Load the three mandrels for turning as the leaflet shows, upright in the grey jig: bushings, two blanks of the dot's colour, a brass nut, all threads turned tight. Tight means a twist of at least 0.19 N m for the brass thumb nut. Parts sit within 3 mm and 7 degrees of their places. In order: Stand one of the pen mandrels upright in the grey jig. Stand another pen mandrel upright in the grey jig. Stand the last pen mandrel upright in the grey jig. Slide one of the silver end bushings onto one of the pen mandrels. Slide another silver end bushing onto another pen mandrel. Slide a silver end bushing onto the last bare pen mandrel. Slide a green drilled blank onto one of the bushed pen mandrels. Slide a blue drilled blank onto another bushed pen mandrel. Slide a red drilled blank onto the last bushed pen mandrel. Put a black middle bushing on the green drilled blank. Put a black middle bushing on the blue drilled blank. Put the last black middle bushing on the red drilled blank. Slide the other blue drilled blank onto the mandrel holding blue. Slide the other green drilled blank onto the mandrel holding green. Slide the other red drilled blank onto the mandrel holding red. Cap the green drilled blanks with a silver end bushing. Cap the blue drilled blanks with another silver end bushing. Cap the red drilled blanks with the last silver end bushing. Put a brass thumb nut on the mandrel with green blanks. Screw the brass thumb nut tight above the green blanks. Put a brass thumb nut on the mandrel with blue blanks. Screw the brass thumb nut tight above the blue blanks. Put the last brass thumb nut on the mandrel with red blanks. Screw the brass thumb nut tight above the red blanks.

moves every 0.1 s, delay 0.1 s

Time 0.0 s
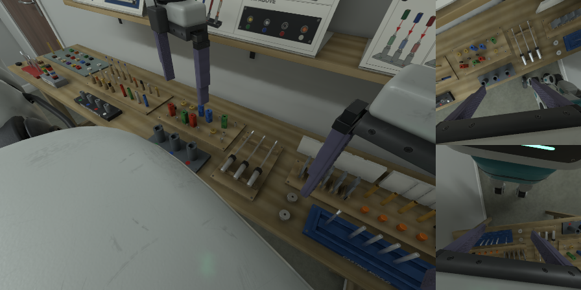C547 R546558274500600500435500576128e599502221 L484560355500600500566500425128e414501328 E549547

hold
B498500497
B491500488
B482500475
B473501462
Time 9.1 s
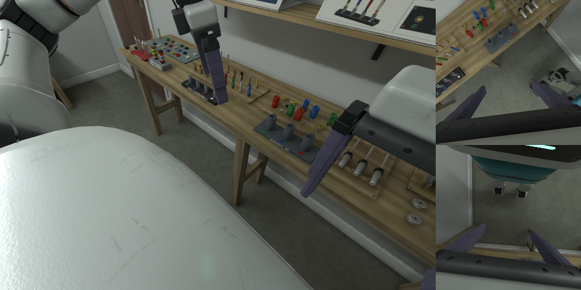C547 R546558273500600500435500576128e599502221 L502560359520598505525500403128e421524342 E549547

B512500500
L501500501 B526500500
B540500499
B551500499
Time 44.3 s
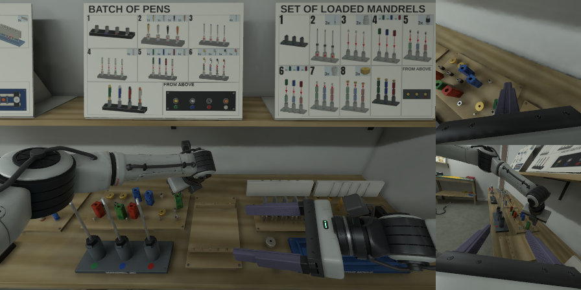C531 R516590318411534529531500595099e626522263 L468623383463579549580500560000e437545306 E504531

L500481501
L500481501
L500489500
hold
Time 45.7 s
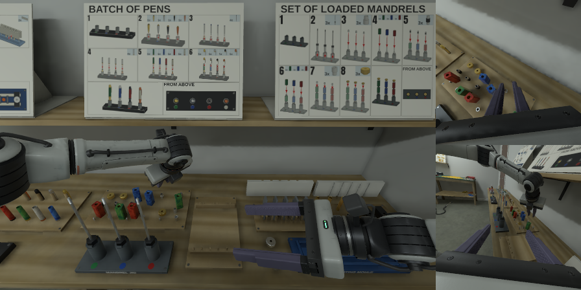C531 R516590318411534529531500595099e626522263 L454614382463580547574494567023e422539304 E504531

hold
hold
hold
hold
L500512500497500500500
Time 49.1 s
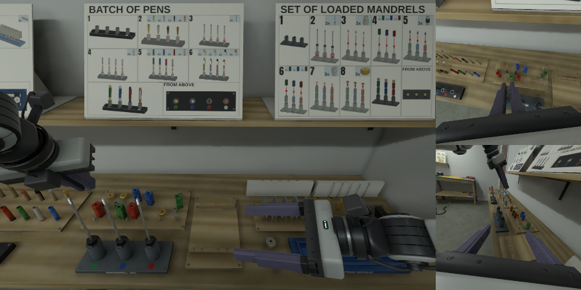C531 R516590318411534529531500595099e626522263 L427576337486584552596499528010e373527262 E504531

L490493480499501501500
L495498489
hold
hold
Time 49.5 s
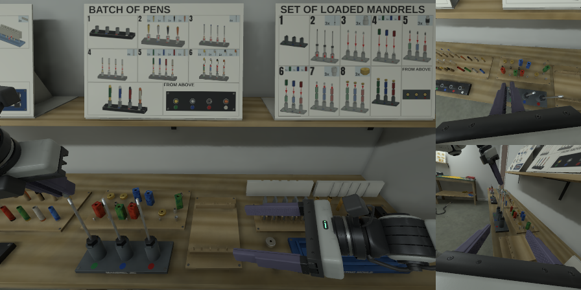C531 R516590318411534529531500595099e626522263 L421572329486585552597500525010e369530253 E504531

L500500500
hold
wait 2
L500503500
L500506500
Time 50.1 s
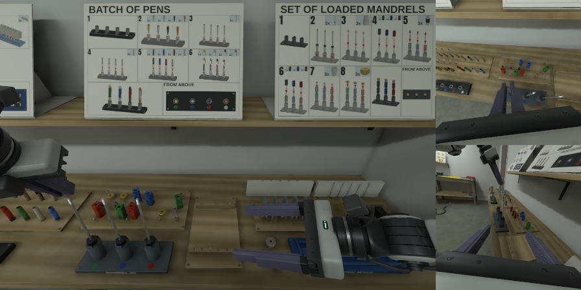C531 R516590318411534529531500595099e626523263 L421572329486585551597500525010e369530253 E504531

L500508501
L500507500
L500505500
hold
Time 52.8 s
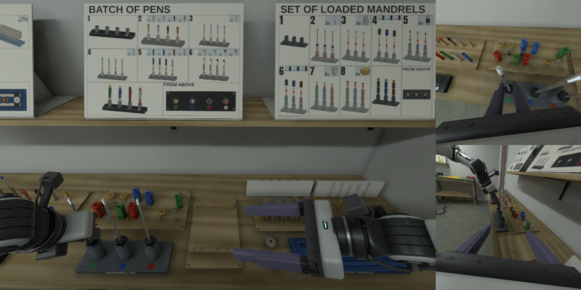C531 R516590318411534529531500595099e626523263 L421611329486585551597500525022e369539253 E504531

L500463500
L501450500
L500444500
L500445500
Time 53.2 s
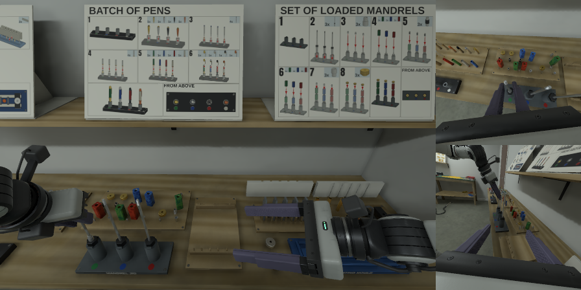C531 R516590318411534529531500595099e626523263 L421597329487585552597500525022e369536252 E504531

L500453501
L501463502500501500500e504488505
L506475508500502500500e506486510
L514488518500502500500
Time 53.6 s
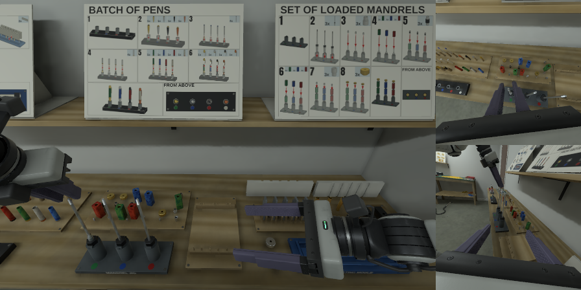C531 R516590318411534529531500595099e626523263 L422576329487585552597500525022e369531252 E504531

L524500528499503500500
L533509537500504500500
L538515541500504500500
L540519541500504500500
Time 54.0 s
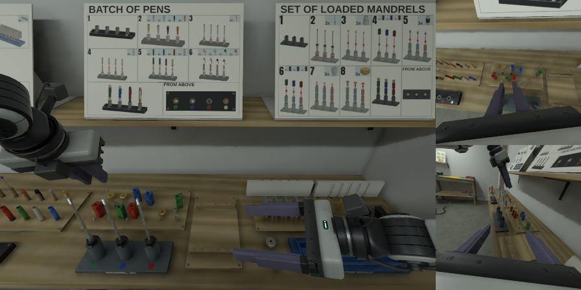C531 R516590318411534530531500595099e626522263 L434575342490585551598500519022e376525265 E504531

L540522540501504500500e532496540
L540525539501504499500e533499536
L538528538501505499500
L537531537502505500500
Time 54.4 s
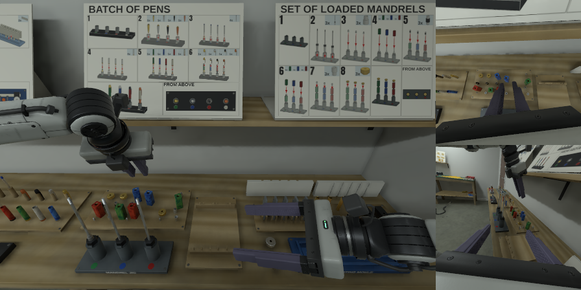C531 R516590318411534530531500595099e626522263 L449583358492586551599500515022e390523284 E504531

L534534537502505500500
L531538536502505499500
L525540532502506499500e528520519
L518540527502506500500e523520514
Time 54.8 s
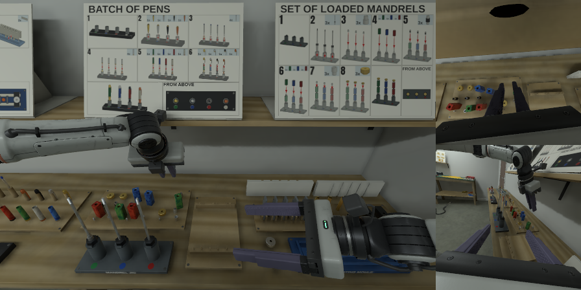C531 R516590318411534530531500595099e626522263 L464598374496585552600500508022e405529296 E504531

L511534520502505500500e516518509
L505529512501504500500
L501518506501503499500
L500508502
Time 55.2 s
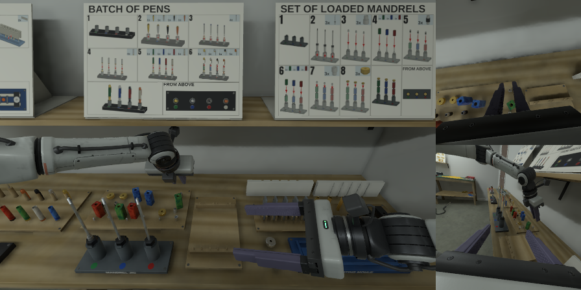C531 R516590318411534530531500595099e626522263 L469613382499584554600501501022e413537301 E504531

hold
hold
hold
hold
L500512500497500500500
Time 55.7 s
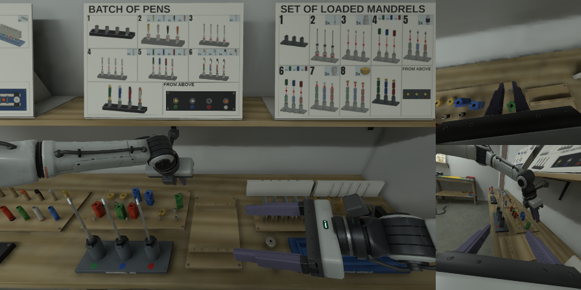C531 R516590318411534529531500595099e626522263 L469615383501584554600500499022e413538301 E504531

L500523500494500500500
L500527500493500500500
L501524500494500500500
L500520500
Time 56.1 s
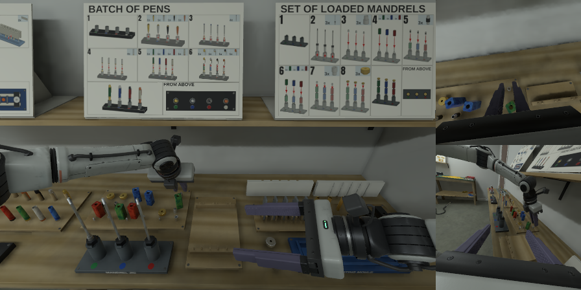C531 R516590318411534529531500595099e626522263 L469624383501588547600500499022e416542302 E504531

L500516500499500500477
L499509500
hold
hold
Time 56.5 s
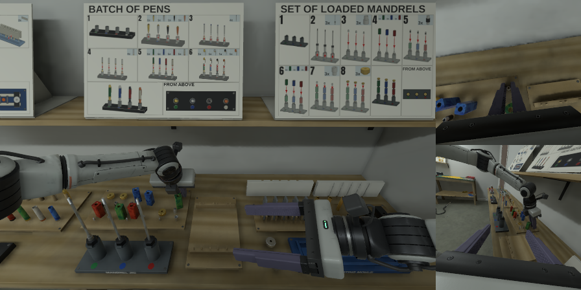C531 R516590318411534529531500595099e626522263 L469630383501589545600500499011e418546302 E504531

hold
hold
L500487500e498491500
L500474499e496484500
L498464494e490479498
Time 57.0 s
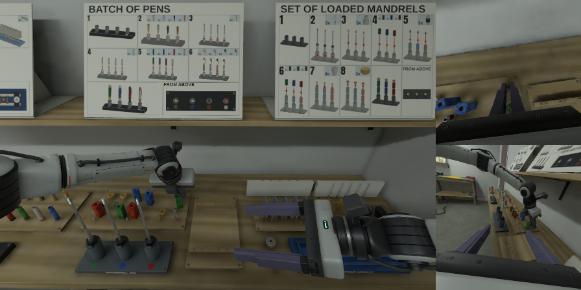C531 R516590318411534529531500595099e626522263 L469628383501589546600500499010e418544302 E504531

R500500500 L495459489e486476495
L491458481499500500500
L487461473
L483463466498500500500
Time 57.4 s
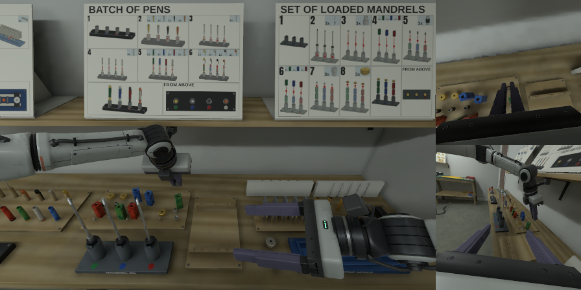C531 R516590318411534529531500595099e626523263 L468613380501589546600500499010e411535300 E504531

L481465462
L480468461
L479469461e472483475
L478470460
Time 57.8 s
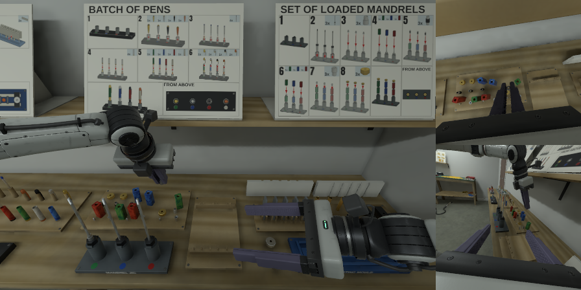C531 R516590318411534529531500595099e625522263 L459595363501589545600499499010e397527290 E504531

L478470459
L478470460499500501500
L478471461
L479475463
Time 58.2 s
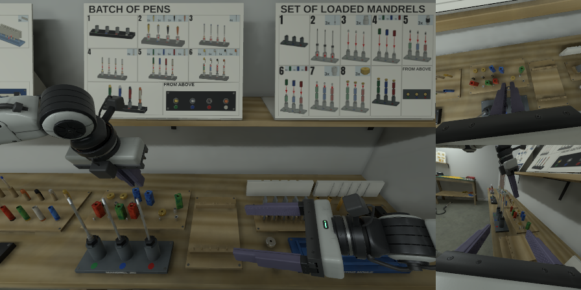C531 R516590318411534529531500595099e626522263 L450581345501589545600500499010e384523277 E504531

L481480467500500500500
L486487474
L490494481
L495498490
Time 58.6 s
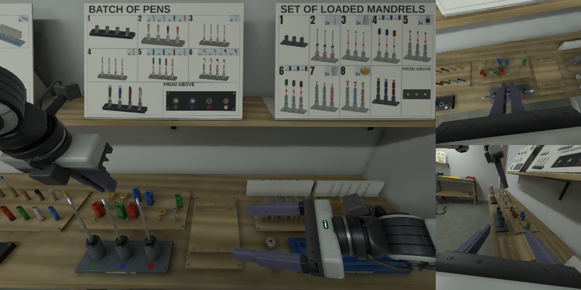C531 R516590318411534529531500595099e626522263 L442572331501589546600500499010e376524265 E504531

hold
hold
hold
hold
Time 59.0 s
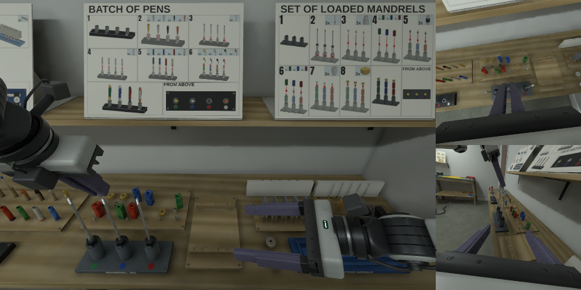C531 R516590318411534529531500595099e625522263 L441572328500589545600500499010e375524263 E504531

L500503500
L500507501
L500509501
L500508500
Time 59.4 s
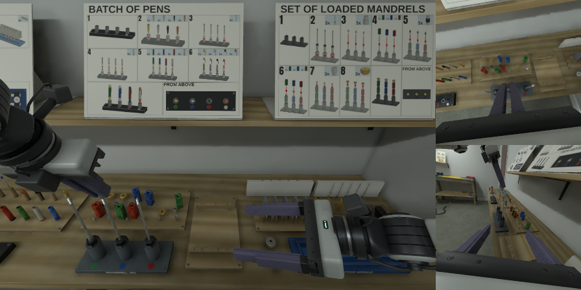C531 R516590318411534529531500595099e626522263 L441574329500589545600500499010e375525263 E504531

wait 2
L500500500
hold
L500502500
L500512500
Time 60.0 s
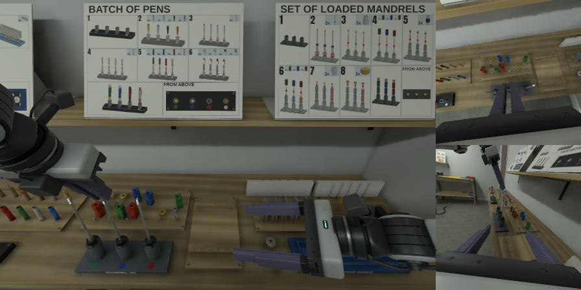C531 R516590318411534529531500595099e626522263 L441575329501589545600500499010e375525263 E504531

L500524500e498504498
L500534500501500500500
L500540500
L500543500
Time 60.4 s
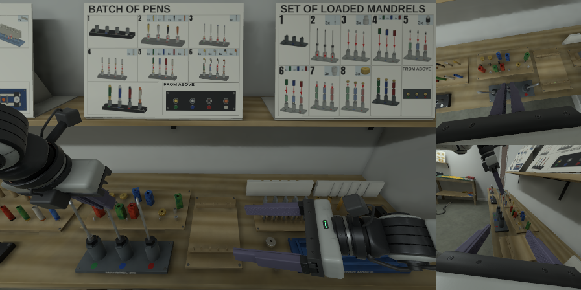C531 R516590318411534529531500595099e626522263 L441585329500589545600500499010e374528263 E504531

L500542500
L500538500
L500534500
L500526500
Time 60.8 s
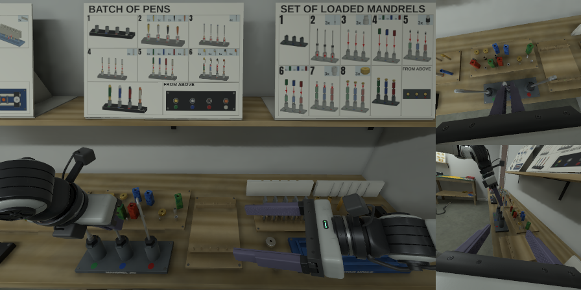C531 R516590318411534529531500595099e626522263 L441601328500589546600500499010e374534264 E504531

L500517500e502503503
L500508500e500499501
hold
L500501500
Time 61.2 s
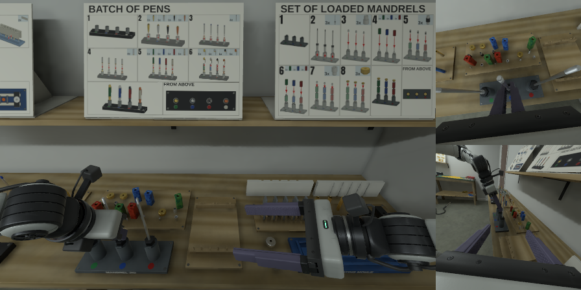C531 R516590318411534529531500595099e625522263 L441611329500589546600500499010e374536265 E504531

hold
hold
L500501500499500500512
hold
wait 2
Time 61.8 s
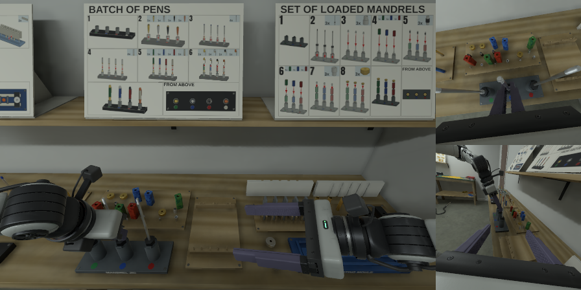C531 R516590318411534529531500595099e625522263 L441611329500589545600500499010e374535266 E504531

hold
hold
L500492500
L500477500
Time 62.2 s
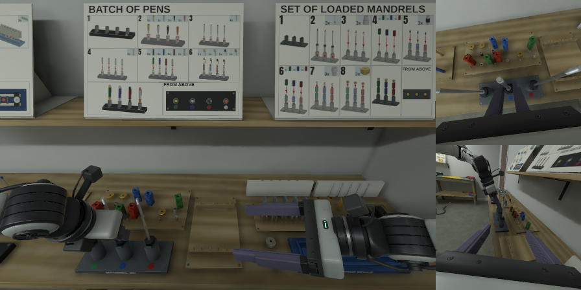C531 R516590318411534529531500595099e626522263 L441611328500589545600500499022e374536266 E504531

L500461500
L500449500
L500444500
L500446501e501482498
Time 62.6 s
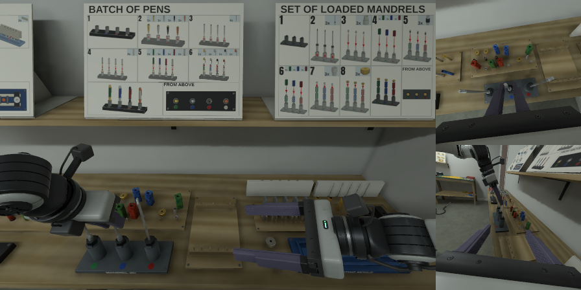C531 R516590318411534529531500595099e626522263 L441599328500589545600500499022e374532263 E504531

L500454501e503482500
L501466501500501500500
L502483507499503500500
L505500519499506501500
